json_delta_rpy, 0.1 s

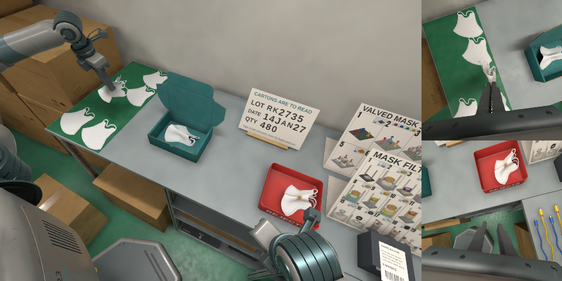R 500 -245 161, 20 15 -97, 9 -99 -14, 31. L 433 573 179, 19 2 -98, 26 -96 3, 3. Base. Camera 296 -205 750, 42 43 -80, 77 -63 7

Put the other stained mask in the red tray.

{"left": {"position": {"x": 4.0, "y": -24.1, "z": 0.9}, "rotation": {"roll": -2.1, "pitch": 1.8, "yaw": -1.3}, "grip": 0.04}}
